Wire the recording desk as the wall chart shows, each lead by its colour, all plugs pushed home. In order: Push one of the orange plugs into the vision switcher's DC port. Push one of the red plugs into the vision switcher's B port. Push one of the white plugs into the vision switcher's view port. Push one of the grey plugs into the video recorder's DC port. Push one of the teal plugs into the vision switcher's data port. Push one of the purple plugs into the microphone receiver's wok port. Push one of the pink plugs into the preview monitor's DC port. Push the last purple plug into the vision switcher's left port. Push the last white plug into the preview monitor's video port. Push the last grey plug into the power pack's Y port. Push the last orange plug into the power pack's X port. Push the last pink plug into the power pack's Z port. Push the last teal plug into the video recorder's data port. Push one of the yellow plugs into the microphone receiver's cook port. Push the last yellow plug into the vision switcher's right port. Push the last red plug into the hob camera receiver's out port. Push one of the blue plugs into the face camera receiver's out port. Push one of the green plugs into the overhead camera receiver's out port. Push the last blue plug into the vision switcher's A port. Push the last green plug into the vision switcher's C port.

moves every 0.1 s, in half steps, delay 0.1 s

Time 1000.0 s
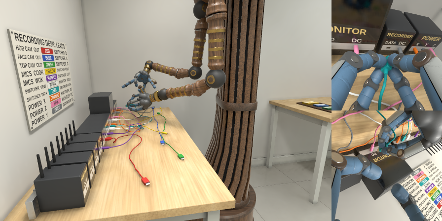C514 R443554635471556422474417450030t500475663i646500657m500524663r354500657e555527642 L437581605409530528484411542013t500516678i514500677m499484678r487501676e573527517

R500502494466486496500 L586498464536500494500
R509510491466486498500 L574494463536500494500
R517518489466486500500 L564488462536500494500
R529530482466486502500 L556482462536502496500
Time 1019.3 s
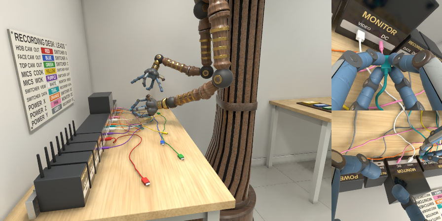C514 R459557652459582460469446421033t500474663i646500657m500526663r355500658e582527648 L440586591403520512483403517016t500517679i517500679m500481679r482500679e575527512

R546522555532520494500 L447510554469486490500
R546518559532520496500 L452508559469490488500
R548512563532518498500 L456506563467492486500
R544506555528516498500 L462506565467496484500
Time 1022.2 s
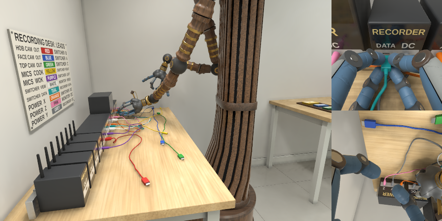C514 R475563674457590503449478417033t500474663i646500657m500526663r355500658e605521652 L410597622406532485467433566016t500517679i517500679m500481679r482500679e521510563

R502498498 Li493500496m500507497
Lt500495498r507500497
hold
L498500496
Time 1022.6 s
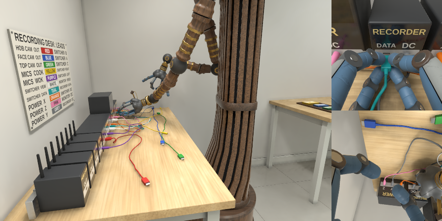C514 R475563674457590503449478417033t500474663i646500657m500526663r355500658e605521652 L410597621406532485467433566015t500517679i517501679m500482679r482500679e521510563

L494502496498500502500
L492504497
L492504497
L494502494
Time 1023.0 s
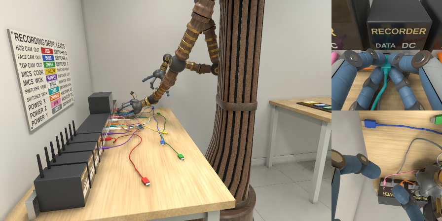C514 R475563674457590503449478417033t500474663i646500657m500526663r355500658e605521652 L408598622406531486468433567015t500517679i517501679m500482679r483500679e519508566

L496498494500498498500
L495500492502498496500
L495500492501500492500
L493500492501500490500
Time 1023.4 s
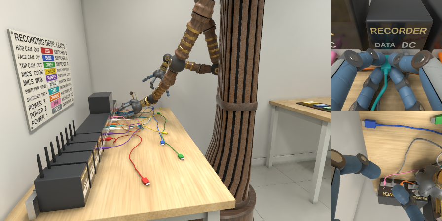C514 R475563674457590503449478417033t500474663i646500657m500526663r355500658e605521652 L408599622407534486465434567015t500516679i517501679m499481679r483500679e519509565

L493502492501498492500
L494502494500498496500
hold
hold
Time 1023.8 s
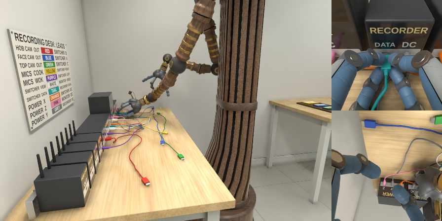C514 R475563674457590503449478417033t500474663i646500657m500526663r355500658e605521652 L408599622408538486463435566016t500516679i517501678m499481680r483500679e519510563

hold
L495504492
L497506490
L495506490
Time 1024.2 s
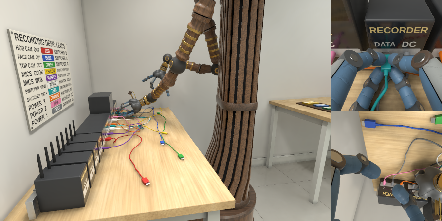C514 R475563674457590503449478417033t500474663i646500657m500526663r355500658e605521652 L408599622408538486463435566016t500516679i517501678m499481680r482500679e519510563

hold
L493504492
L491504491
hold
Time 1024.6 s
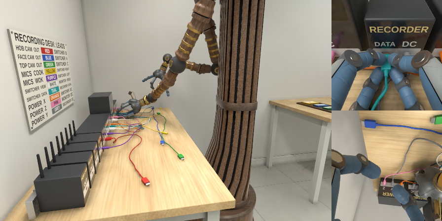C514 R475563674457590503449478417033t500474663i646500657m500526663r355500658e605521652 L407599622408537486463435566016t500516679i516501678m499481680r482500679e519509564

hold
L495504490t500494496i491499496m501510494r510500495
L497504490t500489493i483499491m501518489r517500490
Lt500483489i475498485m501527483r526500484
Lt500482489i474498484m501527483r527500483
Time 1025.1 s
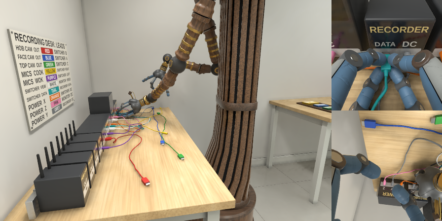C514 R475563674457590503449478417033t500474663i646500657m500526663r355500658e605522652 L407599621408537486463435566015t500516678i516502678m499481679r483500679e519509564

Lm501527483
hold
hold
L499506492
L497508492
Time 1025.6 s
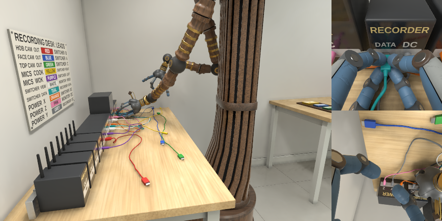C514 R475563674457590503449478417033t500474663i646500657m500526663r355500658e605521652 L407599621408537486463435566014t500515678i516502678m499482679r484500678e519509564

L495508490
L491508491
L487508489
L483508489
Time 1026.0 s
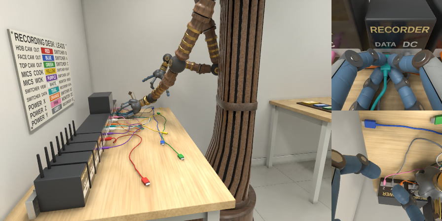C514 R475563674457590503449478417033t500474663i646500657m500526663r355500658e605521652 L407599621408537486464435566014t500515678i516502678m499482679r484500678e518508565

L481508489
L477508490
L475508488
L475508488
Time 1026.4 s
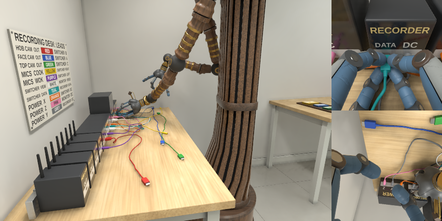C514 R476562674457590503449478417033t500474663i646500657m500526663r355500658e605522652 L407599621408536486464435566014t500515678i516502678m499482679r484500678e517507567

hold
hold
hold
hold
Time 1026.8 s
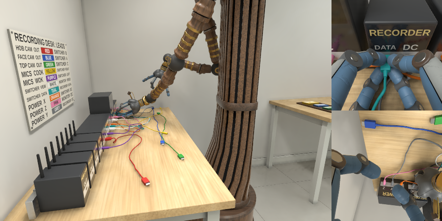C514 R475562674457590503449478417033t500474663i646500657m500526663r355500658e605522652 L406599621408537486464435567014t500515678i516502678m499482679r484500678e516506567

L493504492t500485492i476498486m501525485r523500486
L502498496t500487493i480498489m501521488r519500489
L504498496t500489495i483498491m501518490r516500491
Lt500490495i484498492m501517491r515501492
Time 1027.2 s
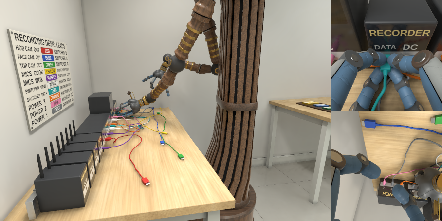C514 R475563674457590503449478417033t500474663i646500657m500526663r355500658e604522652 L406599621408538486463435567014t500515678i516502678m499482679r484499678e518509564

Lt500495496i490498494m501511493r510501494
L500500496t500503499i501498498m501501497r500501498
Lt500509500i508498500m501494499r492501500
L500500496t500509501i509498501m501493500r491501501
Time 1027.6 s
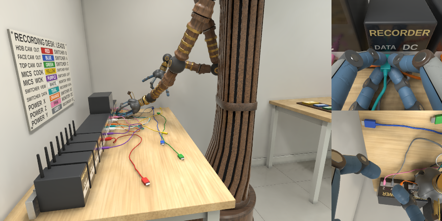C514 R475563674457590503449478417033t500474663i646500657m500526663r355500658e605521652 L406599621408538486463435567016t500517678i517502678m499481679r483499678e518509564

Lt500507501i508497501m500494501r490501502
Li504499501m500497501r490501503
L502496496i501500500r490501503
L506494498t500499500r490501503
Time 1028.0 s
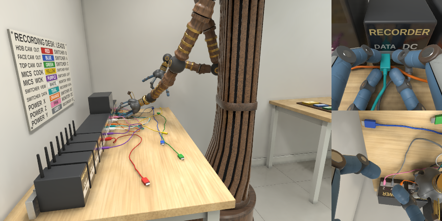C514 R475563674457590503449478417033t500474663i646500657m500526663r355500658e605521652 L406599621409538486463435566032t500526679i526500679m500474679r479499677e518509564

L510492497t500499500m500501500r491501503
L516488499i499500500r491501503
L524484502
L528482502r494502503
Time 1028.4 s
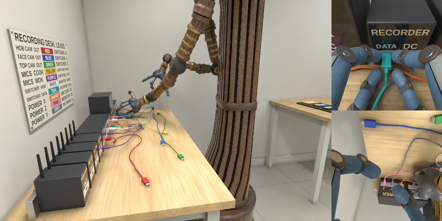C514 R475563674457590503449478417033t500474663i646500657m500526663r355500658e605521652 L408598621409538485462435566031t500525679i526500679m500475679r473499678e520511561

L520486501r497501502
Lr501500500
Lr505499498
Lr506499498
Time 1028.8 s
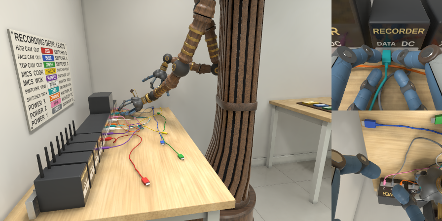C514 R475563674457590503449478417033t500474663i646500657m500526663r355500658e605521652 L412596622409538485462435566030t500525679i525500679m500475679r468501681e524514557

Lt500501500i501500500m500499500
L512490499502500498500t500502500i502500500m500498500r502499499
L528478502502500494500
L544464503501500488500
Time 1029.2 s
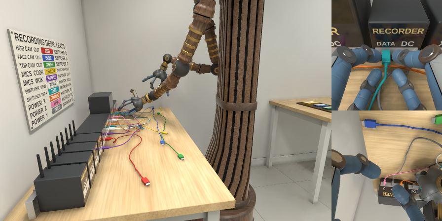C514 R475563674457590503449478417033t500474663i646500657m500526663r355500658e605521652 L412595622409539485462435566032t500526679i526500679m500474679r474500679e525515556

R502498498502500500500 L558452504503500484500r499500500
R502498498 L562448500505500484500
L555450488507500485500
L534466464511502491500
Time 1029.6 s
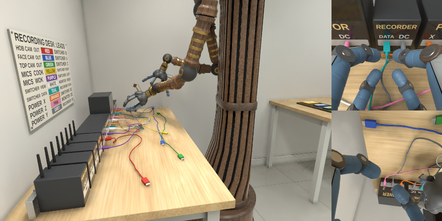C514 R475563674457590503449479417033t500474663i646500657m500526663r355500658e605521652 L425585623415551487454439564034t500527679i527500679m500473679r473500679e538522543

L499492430520504505500
L477510403525504516500
L481512391527506520500
L501508392530508522500
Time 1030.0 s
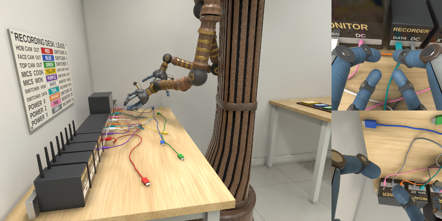C514 R475563674458590503449479417033t500474663i646500657m500526663r355500658e605522652 L425583608413549498458428555034t500527679i527500679m500473679r473500679e553527528

L523500394531508520500
L542494405533508516500
L559490418535510514500
L572488433537508510500
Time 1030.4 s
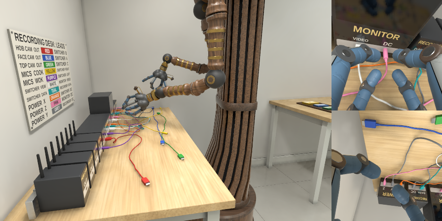C514 R475563674457590503449479417033t500474663i646500657m500526663r355500658e605521652 L429583589408539511469414541034t500527679i527500679m500473679r473500679e570528517

L579486449536506504500
L576484463536506500500
L572486475536504498500
L565486486538502493500
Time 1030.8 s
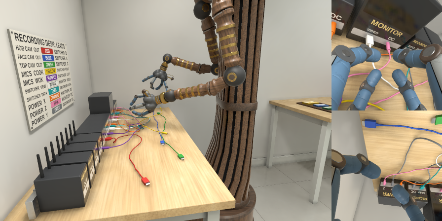C514 R475563674457590503449479417033t500474663i646500657m500526663r355500658e604522652 L445579578408531525473405518034t500527679i527500679m500473679r473500679e591523506

L558486494538500491500
L548484501536498492500e537482483
L541482507536498492500
L537480512536500492500
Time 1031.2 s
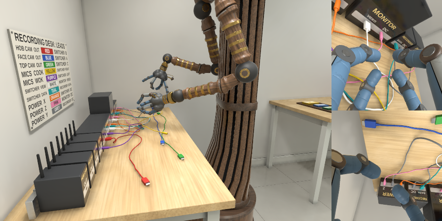C514 R475563674457590503449479417033t500474663i646500657m500526663r355500658e604521652 L457576577410529533467406491034t500527679i527500679m500473679r473500679e603519502

L535480514536500494500
L533478516536502494500
L535476518538504493500
L539478517536508494500
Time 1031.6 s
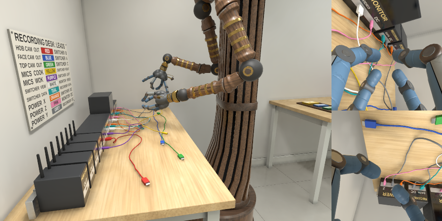C514 R475563674457590503449479417033t500474663i646500657m500526663r355500658e604521652 L465572580412524541461414467034t500527679i527500679m500473679r473500679e603516492

L543478517534512494500e467488426
L541482515530512492500e470486438
L533486512524510494500e466488446
L522490507514508497500e471492460
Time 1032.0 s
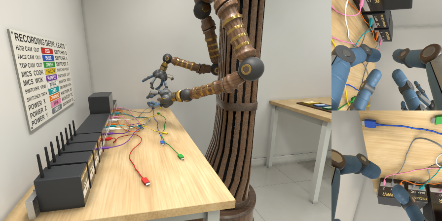C514 R475563674458590503449479417033t500474663i646500657m500526663r355500658e604522652 L474567584416518552453427450034t500527679i527500679m500473679r473500679e597514477

Le485496479
hold
L502500500
hold
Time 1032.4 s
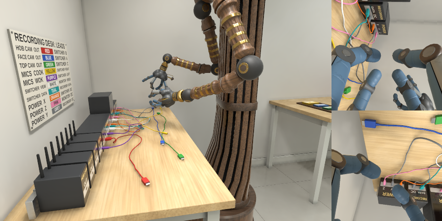C514 R475563674458590503449479417033t500474663i646500657m500526663r355500658e604521652 L476566585419516556451431447034t500527679i527500679m500473679r473500679e593512472

hold
hold
L502500500
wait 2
R508516497496506494500t500502500m500498500
R514536495493514488500t500501499m500499499
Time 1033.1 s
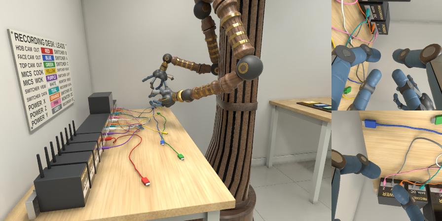C514 R475563674458591503448479417033t500474663i646500657m500526663r355500658e604521652 L477566585419516556451431448034t500527679i527500679m500473679r473500679e593512471

R520550493491520483500t500503498i495500504m500496498r504500504 L502500500
R525558490491524479500t500501500i501500500m500499500r499500500
R527562490491524479500t500502500i498500502m500498499r502500502
R529562488493526478500t500501500i495500504m500498499r503500503 L502498500
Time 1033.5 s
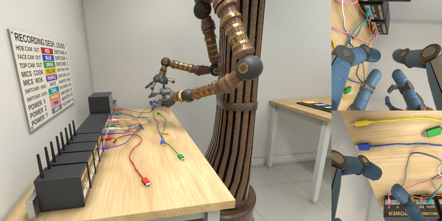C514 R480575672471596502433481428028t500476662i645500659m500524662r355500658e602523651 L477566585419516556451431448034t500527679i527500679m500473679r473500679e593512471

R533558486492526476500t500499500i501500499m500501500r498500498
R533554486492526476500t500501499i500500501m500498499r498500498
R533554486494526476500t500501501i504500496m500500502r496500496
R533550486496524476500t500501500i501500499m500500501r499500499
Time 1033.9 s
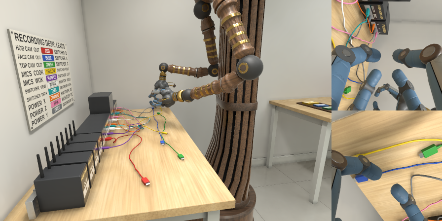C514 R487588669488599501418490444026t500477662i645500659m500523661r356500659e598524648 L477566585419516556451431448034t500527679i527500679m500473679r473500679e593512472

R527538488499520482500t500501499i498500502m500498499r505500504
R519524491499514488500t500501500i504500497m500499500r499500499
R512510495499506492500t500502500i502500498m500497499r503500502
Rt500501500i499500501r506500505
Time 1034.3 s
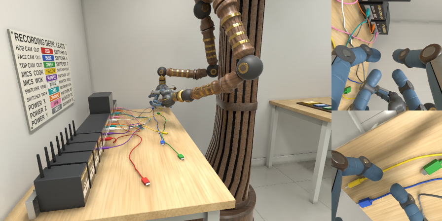C514 R493596667500600500410501456023t500479662i643500661m500521662r357500660e595525647 L477566585419516556451431448034t500527679i527500679m500473679r473500679e593512472

Rt500499501i503500497m500501501r497500498
Rt500499501
R502500502
R501508512i505500496
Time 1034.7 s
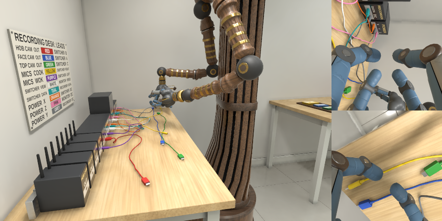C514 R493596667501600500410501455024t500478663i642500661m500522662r355500658e594525647 L477566585419516556451431448034t500527679i527500679m500473679r473500679e593512471

R500514526500500502500
R499520538
R501526544
R499528540500500502500
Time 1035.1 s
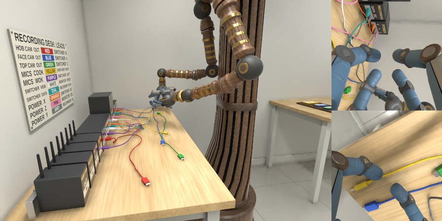C514 R492600673500600500411500455025t500478663i646500658m500522663r355500658e593525647 L477566585419516556451431448034t500527679i527500679m500473679r473500679e593512471

R500528532
R501526518
R502522506
R502516500
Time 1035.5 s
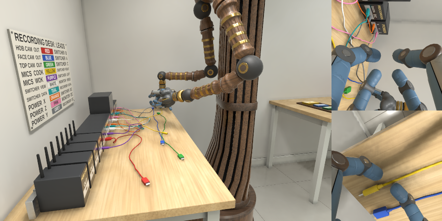C514 R492606679500600500410500455025t500478663i646500657m500522663r355500658e590526647 L477566585419516556451431448034t500527679i527500679m500473679r473500679e593512472

R502512498
R502512498
R502512500
R500506500
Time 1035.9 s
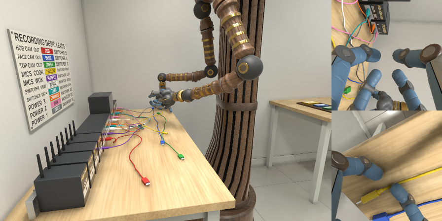C514 R492609679500600500410500455024t500478663i646500657m500522662r355500658e590526646 L477566585419516556451431448034t500527679i527500679m500473679r473500679e593512472

R502502498
R503502490
R507502482m500501502
R507500478
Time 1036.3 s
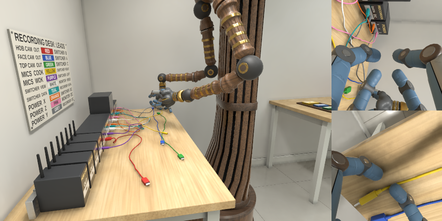C514 R492610678499600500410500455023t500478663i646500657m499520661r355500658e591526646 L477566585419516556451431448034t500527679i527500679m500473679r473500679e593512471

R508500477m501502503
R508500475m502503503
R506500476m502503503
R506502476m503504503
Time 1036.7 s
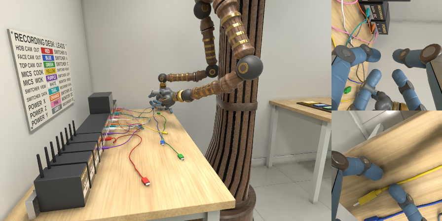C514 R493609673499600500410500456023t500478663i646500657m499520662r355500658e593525647 L477566585419515556451431448034t500527679i527500679m500473679r473500679e593512471

R506502476m503504503
R506502476m503504504
R506502476m503505504
R508502475
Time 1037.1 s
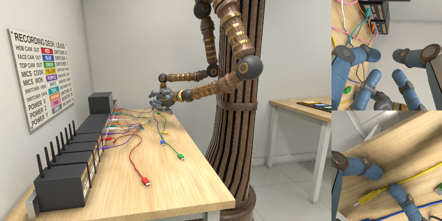C514 R494609668499600500410499456023t500478663i646500657m499520662r355500658e595525647 L477566585419515556451431448034t500527679i527500679m500473679r473500679e593512471

R508502475
R506502476m503506504
R507502478m504506504
R505502486
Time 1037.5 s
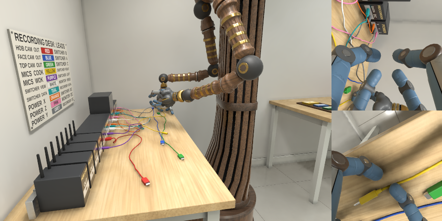C514 R495609663499600500410499456023t500478663i646500657m499521662r355500658e597524647 L477566585419515556451431448034t500527679i527500679m500473679r473500679e593512471

Rm504506504
R504494498
R504484498
R502474500
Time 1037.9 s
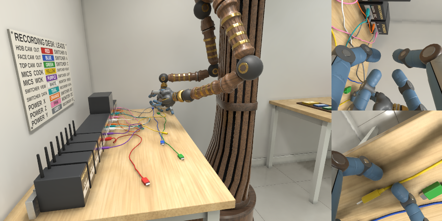C514 R495608662499600500410499455027t500478663i646500657m502525665r355500658e598524647 L477566585419516556451431448034t500527679i527500679m500473679r473500679e593512471

R500466504m498498499
R491466519500502500500m497496497
R484474535500504500500
R477480546500506500500
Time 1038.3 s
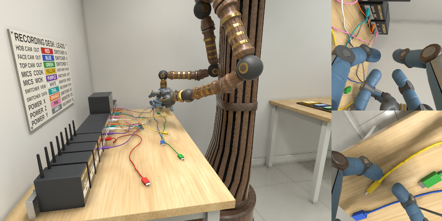C514 R494602665499600500410499456026t500478663i646500657m501524664r355500658e597524647 L477566585419515556451431447034t500527679i527500679m500473679r473500679e593512471

R475482550500506500500
R475484550500506500500
R477484548500506500500m500499500
R482486537
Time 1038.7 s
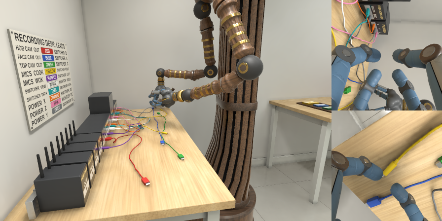C514 R488598675499600500408499460025t500478663i646500657m500523663r355500658e590526646 L477566585419516556451431448034t500527679i527500679m500473679r473500679e593512472

R488490525502502500500
R495494514502502500500
R500498504
hold
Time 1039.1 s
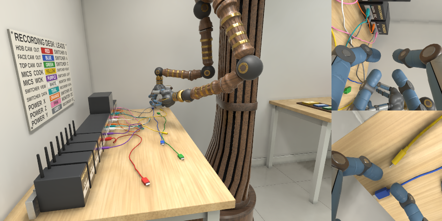C514 R486596680500600500407500462024t500478663i646500657m500522663r355500658e584527645 L477566585419516556451431448034t500527679i527500679m500473679r473500679e593512472

hold
R501512492500494500500
R501528484500486500500
R503540478500482500500
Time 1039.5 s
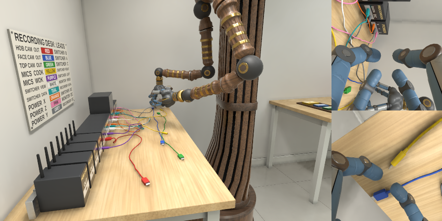C514 R486599679500600500409500459024t500478663i646500657m500522663r355500658e584527645 L477566585419516556451431448034t500527679i527500679m500473679r473500679e593512471

R503544478500482500500
R503538486500488500500
R502528496
R502520500
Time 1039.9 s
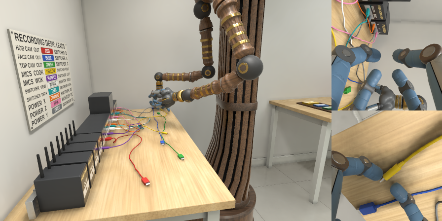C514 R486607676500600500414500449024t500478663i646500657m500522663r355500658e585527646 L477566585419516556451431448034t500527679i527500679m500473679r473500679e593512472

R502516500
hold
hold
Rt500502500m500498500
R502502500t500504500m500495500
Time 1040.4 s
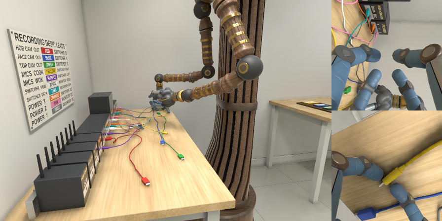C514 R486610676500600500414500450023t500479662i646500657m500521662r355500658e585527646 L477566585419516556451431448034t500527679i527500679m500473679r473500679e593512471

Rt500504500
Rt500504501m500496501
Rt500504501m500496501
Rt500504501m500496501
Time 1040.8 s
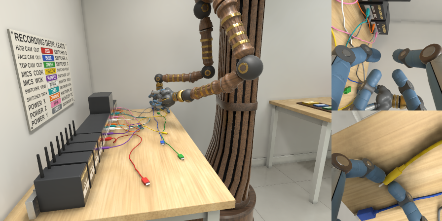C514 R486610676500600500414500450013t500484662i646500657m500516662r355500658e584527646 L477566585419516556451431448034t500527679i527500679m500473679r473500679e593512471

Rt500504500m500495500
Rt500500499i499500501m500499499
R504504500t500502498i497500503m500496497r502500501
Rt500503497i493500506m500495495r507500506
